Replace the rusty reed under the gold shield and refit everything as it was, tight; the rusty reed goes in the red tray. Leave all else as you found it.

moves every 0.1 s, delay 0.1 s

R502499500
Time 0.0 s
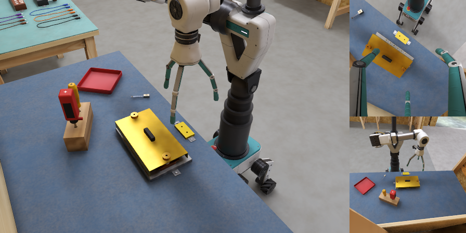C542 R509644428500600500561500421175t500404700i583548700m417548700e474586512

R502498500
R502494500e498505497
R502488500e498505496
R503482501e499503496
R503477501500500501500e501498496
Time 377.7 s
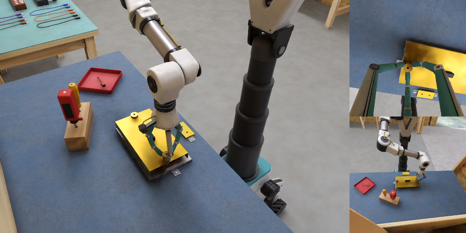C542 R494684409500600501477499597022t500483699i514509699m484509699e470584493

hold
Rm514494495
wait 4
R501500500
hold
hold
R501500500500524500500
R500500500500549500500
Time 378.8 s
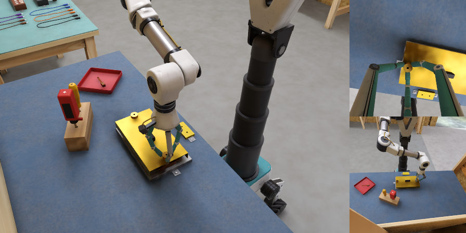C542 R494685409500600501477499597022t500483699i514509699m484509699e470584493

R500500501500569500500e501513505
R500499501500577500500
R501499501500579500500i485495495
R501499500500579500500t500508498i486498496m511491496
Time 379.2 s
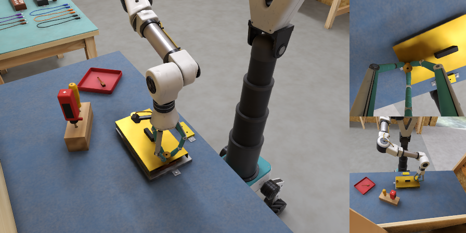C542 R494685409500600500547499588021t500483699i515506699m486512699e471588495

R501499500500579500500t500505499i488500497m507491497
R501500500500580500500e504517506
R501500500500580500500t500506499i488499497m509490497
R501500500500580500500t500507498i487497496m511490496
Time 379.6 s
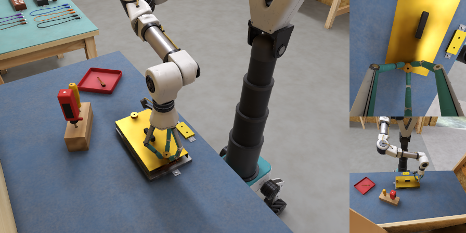C542 R494685410501600500598499520022t500483699i514508699m484511699e472594497

R501500500500580500500t500508497i485496495m512489495
R501500500500580500500t500509497i484496495m513488495
R501500499501580500500
R500500499501579500500i484497495e510520504
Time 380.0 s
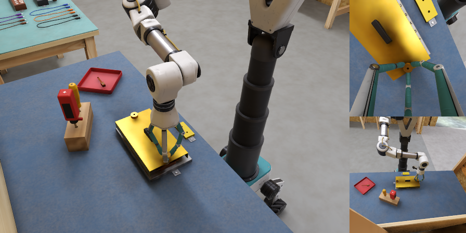C542 R494685410501600499578499438021t500484699i514508699m485511699e474600499

R500500499500580500500
R500499499500580501500t500508498i483497495m512487495
R500500500500580501500
R500500500500580501500e514523502
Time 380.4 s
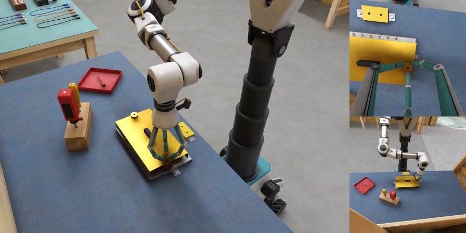C542 R495685410501600499502499400022t500484699i514508699m485511699e477607500

R500500500500580500500
R500500500500580500500
R500500501500580500500t500509497i483499495m512488495
R500500501501580500500
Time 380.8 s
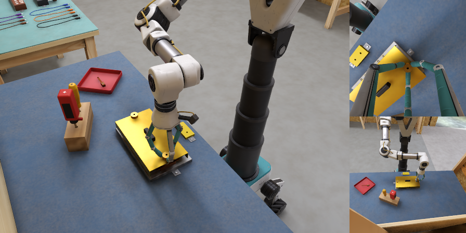C542 R495685409500600499424499435021t500483699i514508699m484510699e482615501

R500500501501580500500e524525498
R500500501501580500500
R500500501501579501500
R500500502501575501500e529522496
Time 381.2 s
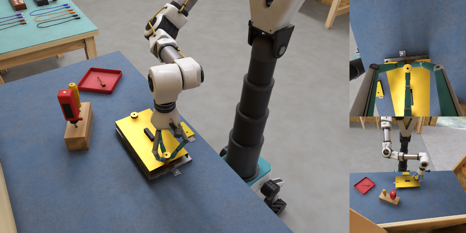C542 R494685409500600500402500517022t500483699i513508699m484510699e490623500

R501500502501555501500
R501500502500532501500
hold
hold
